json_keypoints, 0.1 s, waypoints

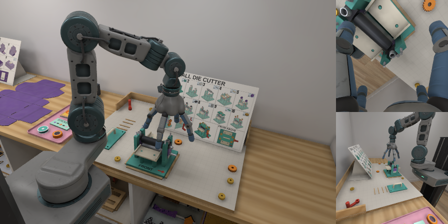R 392 -196 186, -3 0 -100, 4 -100 0, 160, tips 0 -94 158, 94 0 157, 0 93 158, -94 0 157. Base. Camera -269 -471 711, 78 33 -52, 42 -91 5
{"arm": {"points": [396.5, -196.1, 305.6, 388.5, -106.2, 185.7, 396.4, -286.4, 185.6], "thumb": [0.0, -93.5, 157.9], "index": [94.2, 0.0, 157.0], "middle": [0.0, 92.9, 157.6], "ring": [-93.8, 0.0, 157.4]}, "base": [0.0, 0.0, 0.000]}

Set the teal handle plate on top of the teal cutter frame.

{"arm": {"points": [406.7, -83.7, 305.7, 383.9, -14.2, 186.2, 423.9, -153.2, 185.3], "thumb": [0.0, -70.7, 157.9], "index": [70.7, 0.0, 157.8], "middle": [0.0, 70.7, 157.7], "ring": [-71.1, 0.0, 157.8]}, "base": [0.1, 0.0, 0.000]}
